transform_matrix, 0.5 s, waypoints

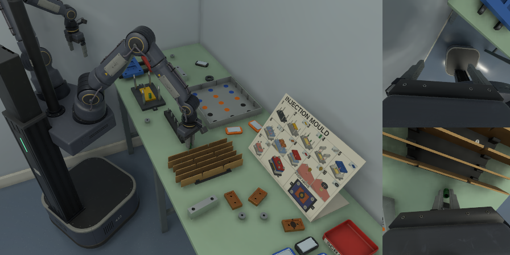R 231 -603 26, 0 0 -100, -99 10 0, 14. L 331 259 160, 0 0 -100, 0 -100 0, 110. Base. Camera -581 -1229 1058, 59 45 -67, 60 -80 0
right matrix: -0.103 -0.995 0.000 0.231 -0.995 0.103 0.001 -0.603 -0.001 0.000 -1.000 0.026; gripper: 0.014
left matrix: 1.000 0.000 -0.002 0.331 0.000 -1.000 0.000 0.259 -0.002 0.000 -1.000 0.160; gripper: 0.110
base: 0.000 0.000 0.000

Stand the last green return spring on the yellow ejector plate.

right matrix: -0.103 -0.995 0.002 0.235 -0.995 0.103 0.000 -0.593 -0.001 -0.002 -1.000 0.090; gripper: 0.001
left matrix: 1.000 0.000 -0.001 0.330 0.000 -1.000 -0.001 0.259 -0.001 0.001 -1.000 0.160
base: 0.000 0.000 0.001
